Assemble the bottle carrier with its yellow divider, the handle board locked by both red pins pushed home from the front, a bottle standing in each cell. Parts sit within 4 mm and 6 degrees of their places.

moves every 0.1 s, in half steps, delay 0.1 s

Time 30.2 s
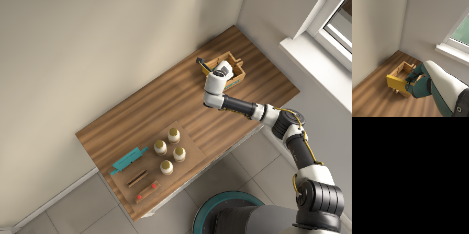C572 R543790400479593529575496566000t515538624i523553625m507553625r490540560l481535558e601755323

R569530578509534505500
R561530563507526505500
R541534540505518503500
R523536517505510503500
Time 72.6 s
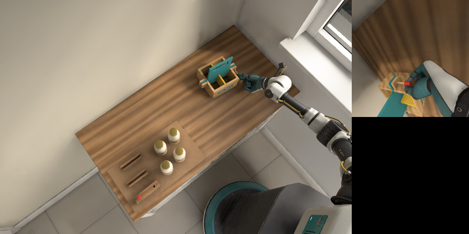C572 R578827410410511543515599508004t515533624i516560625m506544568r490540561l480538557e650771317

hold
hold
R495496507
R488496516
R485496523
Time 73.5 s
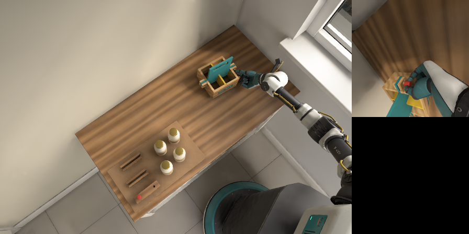C572 R574827416410510543515599508004t515533624i516560625m506544568r490540561l480538557e642770320

hold
hold
hold
R500496498498500502500t501509498i501492498l500499501
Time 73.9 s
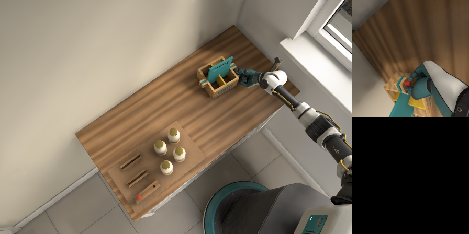C572 R574827417410511543515599508004t515533624i516560625m506544568r490540561l480538557e640769321

Rt500501500i500499500l500500501
Rt500498500i500502500l500501500
R499496496500500502500t500496500i500504500l500501500
Rt501493500i500507500m500500502r500500501
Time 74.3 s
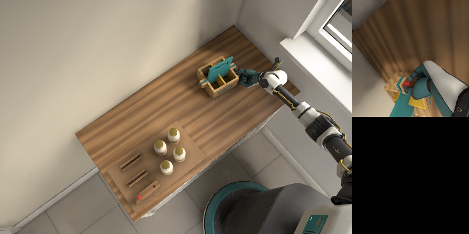C572 R574827417410510542514599507006t515531624i515562626m506544568r490540561l479538557e640769321

Ri499507500m500499503r500500502l500500501
Rt500496500i499504500m500499504
Rr500500502l500500501
Rm500500502r500500502l500501501
Rm500501502r500500502
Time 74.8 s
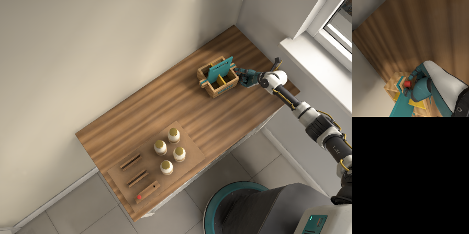C572 R574827417410509543513599507016t515525624i515569626m507543572r490540564l479538558e640769321

Rr500500502l500501501
R510494486r500500502
R525494468
R536484458505494495500
R533468464517482489500
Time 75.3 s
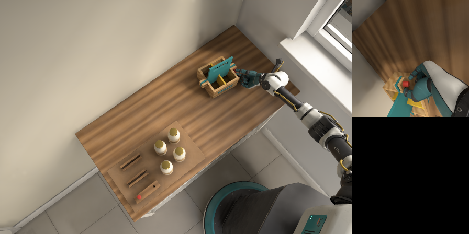C572 R577827413410510542514599507016t515525624i515569626m507543574r490540566l479539559e649770318

R523452478528468485500
R508444489537458480500
R496440490541452477500
R486442486539450478500
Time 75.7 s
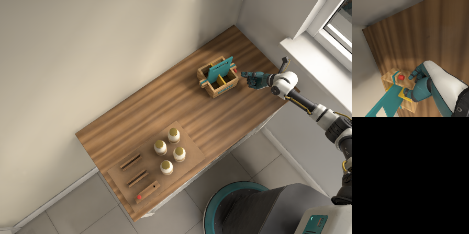C572 R581818409404514523521592532016t515525624i515569626m507543574r490540566l479539559e660764320

R478444479539450480500
R472448474540448482500
R462452467538446486500
R453456461537444488500
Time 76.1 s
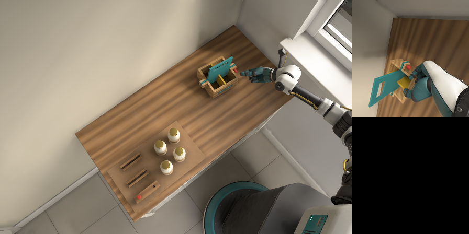C572 R576808403404526493516576563016t515525624i515569626m507543574r490540566l479539559e662759323

R444462456535444490500
R438466451536442494500
R433470448534442499500
R430476444535440501500
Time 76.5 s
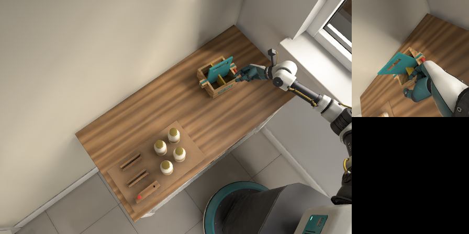C572 R565801393414536463489558581016t515525624i515569626m507543574r490540566l479539559e657760325

R430480444533442501500
R430486442533444501500
R439490449529450502500
R455494460523462503500
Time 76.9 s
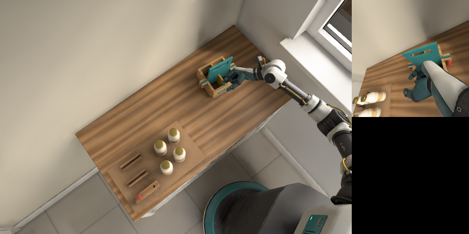C572 R553798383431545443459540582016t515525624i515569626m507543574r490540566l479539559e647764325

R472494474514476502500
hold
R499496494502496500500
hold
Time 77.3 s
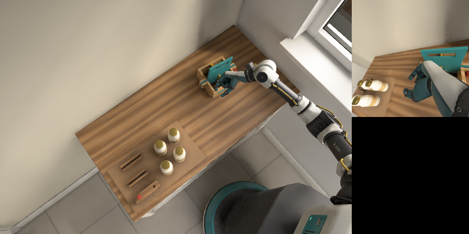C572 R547798377442551437444531577016t515525624i515569626m507543574r490540566l479539559e640766324

hold
R500496498
B502500507
B505500520
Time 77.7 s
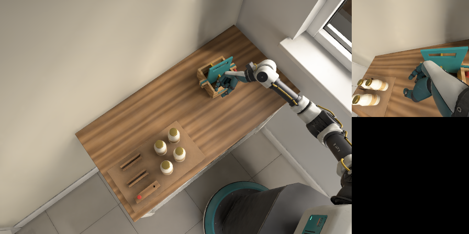C572 R547798377443551436443531576016t515525624i515569626m507543574r490540566l479539559e640766325

B509501535
B512502548
B515502558
B517502566
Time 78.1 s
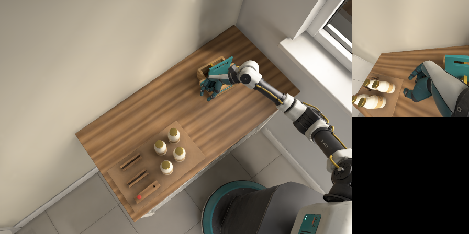C572 R526798370450551430435531569016t515525624i515569626m507543574r490540566l479539559e627766328

B518503572
B518503573
B519503573
B517502566
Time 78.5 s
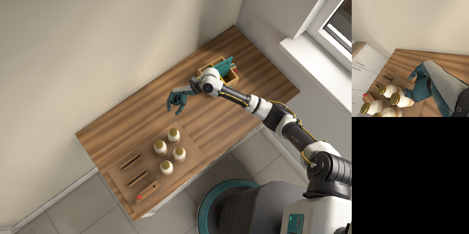C572 R485798349469551420420531551016t515525624i515569626m507543574r490540566l479539559e590766333

B515502560
B512502549
B510501537
B506500523
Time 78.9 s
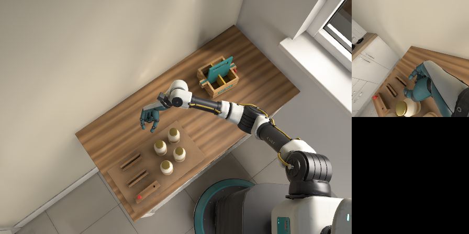C572 R464798333481551416413531539016t515525624i515569626m507543574r490540566l479539559e573766332

B502500509
hold
hold
hold
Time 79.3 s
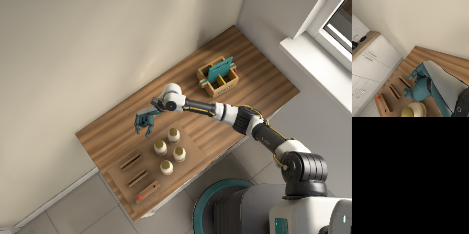C572 R461798329483551416412531537016t515525624i515569626m507543574r490540566l479539559e567765331

hold
R497498494502498500500t500499500i500501500
R493496481507488505500t500491500i500509500
R488494463511478508500
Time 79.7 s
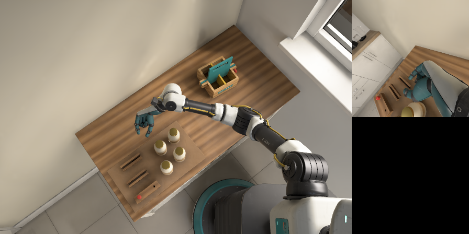C572 R460798328485553416411529535019t515523624i515571626m507544574r490540566l479539559e566766330

R481494444516464514500
R477498431521452517500
R478502423525446520500
R482506422525446520500
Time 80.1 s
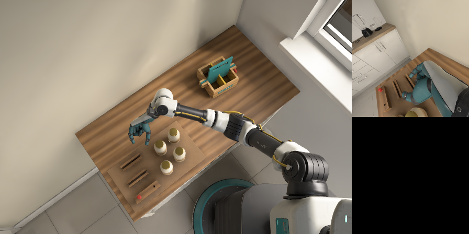C572 R457799317500561421402518513029t515516624i515578626m507544574r490540566l479539559e558767324

R486510421526444522500
R490514423524444523500
R493518420524444523500
R496518422522446523500
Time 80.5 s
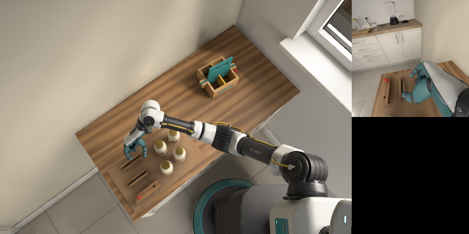C572 R454803300520577439404501471029t515516624i515578626m507544574r490540566l479539559e543767310

R496518422522446523500
R498520421522444525500
R498520421522444525500
R500520423524444523500
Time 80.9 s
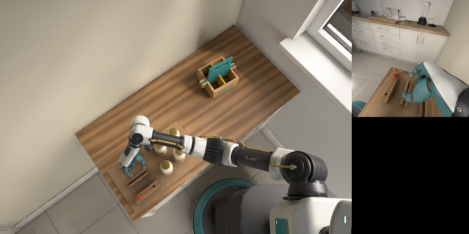C572 R454809285525589461423494436029t515516624i515578626m507544574r490540566l479539559e534765298

R502522423524444523500
R502522425522446523500
R503526427520446523500
R504524433518450522500
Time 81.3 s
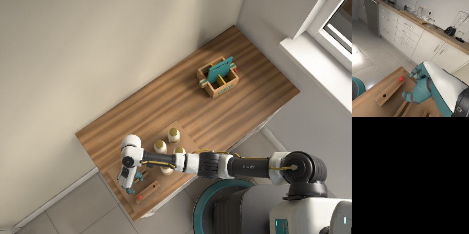C572 R453814271520597485455495411029t515516624i515578626m507544574r490540566l479539559e529763284

R505520444515458518500
R504512459510470513500
R503506477505484507500
hold
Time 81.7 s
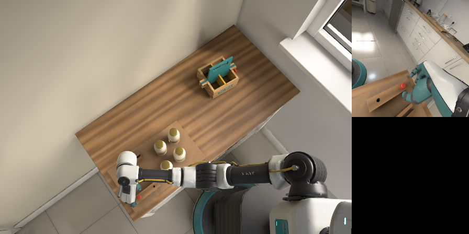C572 R454818262513599496477499403029t515516624i515578626m507544574r490540566l479539559e527762276

hold
hold
R502508498t500506500i500494500
R504522497
R504528497t500506500i500494500
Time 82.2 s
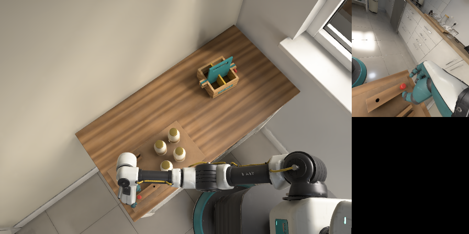C572 R454820263513599496477499403026t515519624i515575626m507544574r490540566l479539559e527761276

R504528497t500505500i500494500
R504528499t500504500i500494500
R504524499t500504500i500494500
R504514497t500504500i500494500
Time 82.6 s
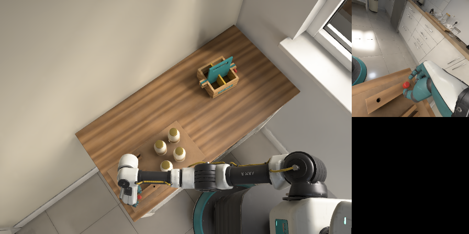C572 R454826262513599496477499403017t515524625i515569626m507544574r490540566l479539559e526760276

R502502498502500502500t500505500i501494500
R502498498t500505500i501494500
Rt500505500i501494500
Rt500505500i500494500
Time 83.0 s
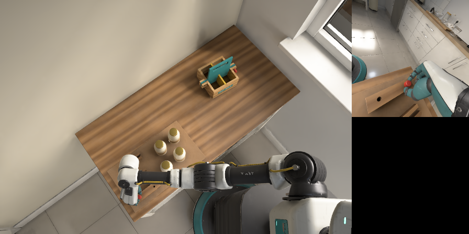C572 R454828263512599497477500403008t515530625i516561626m507544574r490540566l479539559e525760276

Rt500503499i500496499
Rt501509497i502490496m500500499r500500498l500500499
Rt502515495i503484494m500500497r500500497l501500497
Rt502518494i503483493
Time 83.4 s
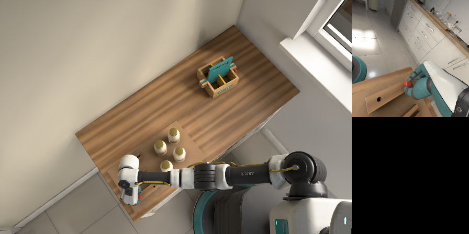C572 R454828263512599497477500403006t515531625i516559626m507544574r490540566l479539559e525760276

Ri503483493m500500497r500500497
Rm500500497r500500497l501500498
Rm500500497l500500498
Rm500500497r500500497l500500498
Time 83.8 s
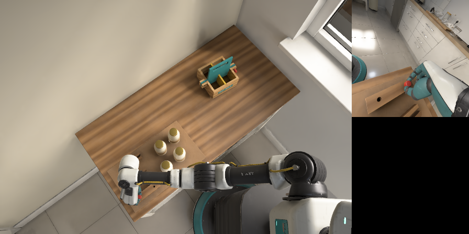C572 R454828263512599497477500403004t515532624i517559625m507544570r490540562l479539556e525760276

Rl501499501
hold
hold
Rl501499502
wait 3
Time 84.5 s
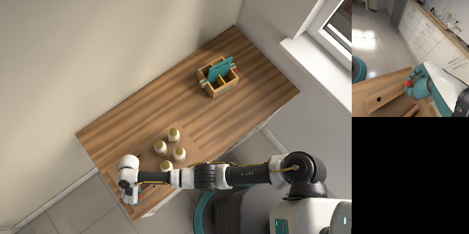C572 R454828263512599497477500403004t515532624i518559626m507544567r491540560l480537557e525760276

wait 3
R504470497
R504444497
R504426499
R507426507502500502500
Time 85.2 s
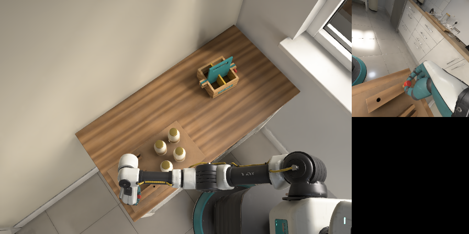C572 R454819263512599497477500403004t515532624i518559625m507544567r491540560l480537557e528763275

R517430532512500510500
R531438556521498519500
R545446570528498524500
R552448575530498526500
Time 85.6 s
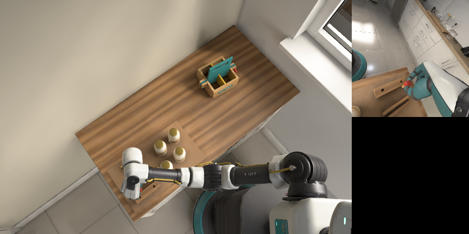C572 R458808271502600507477507403004t515532624i518559625m507544567r491540560l480537557e534769276

R561448579533498529500
R568446582538498533500
R575448589542500534500
R579452591543500532500
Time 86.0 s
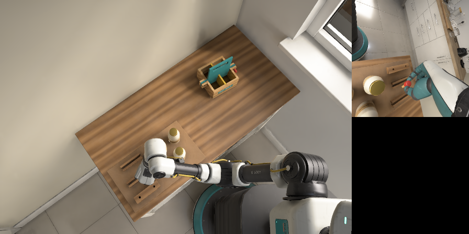C572 R470797289480593530474525407004t515532624i518559625m507544567r491540560l480537557e548779280

R582460594547498527500
R584468596548498521500
R586482596549498513500
R588498595549500504500
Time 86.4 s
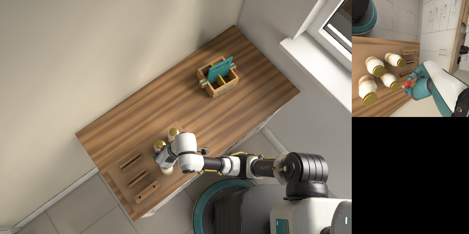C572 R488789312463571560468551420004t515532624i518559625m507544567r491540560l480537557e571788293

R585514592546502497500
R583526590545502493500
R582538586545502489500
R582550584543502487500
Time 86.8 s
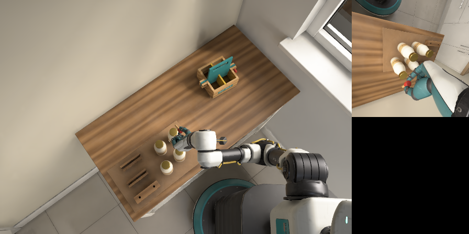C572 R506794333466550580470575441004t515532624i518559625m507544567r491540560l480537557e594786306

R578560583541500488500
R578566583543498489500
R576570581541496490500
R576572581539494490500
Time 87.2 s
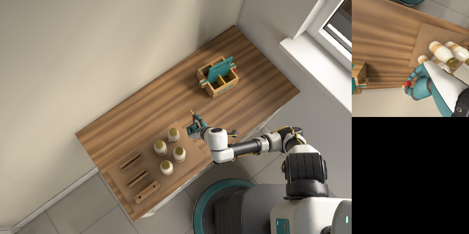C572 R520805348469530590476589462004t515532624i518559625m507544567r491540560l480537557e612779314

R576574581537492488500
R576574581535492488500
R571568578531492489500
R564558571522492488500
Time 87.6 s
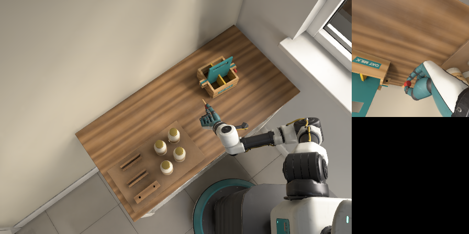C572 R537821368465507593486598487004t515532624i518559625m507544567r491540560l480537557e628767321

R544542564517494491500
R517524554509496494500
R496508537504498497500
R493500517
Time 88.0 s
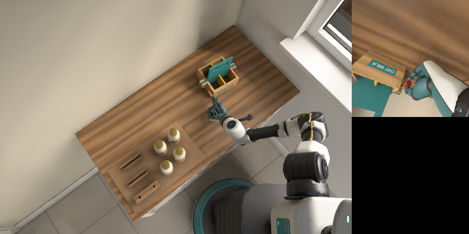C572 R543827379462501592490599495004t515532624i518559625m507544567r491540560l480537557e628764324

hold
hold
hold
R498498498
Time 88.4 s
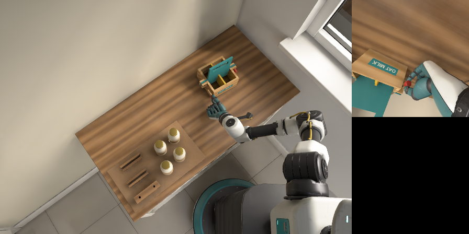C572 R542827380462501592490599495004t515532624i518559625m507544567r491540560l480537557e627764325

hold
R494498503
R489500510502500500500
R486500514504500501500
R484500517
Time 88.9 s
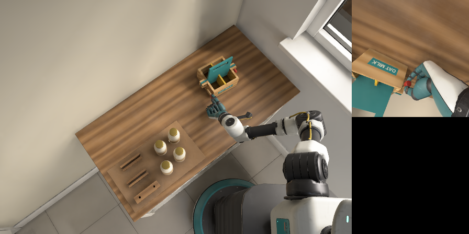C572 R541827382462501592490599495004t515532624i518559625m507544567r491540560l480537557e626765325

R484500517502500500500
R488500516502500500500
R490498514
R490498512
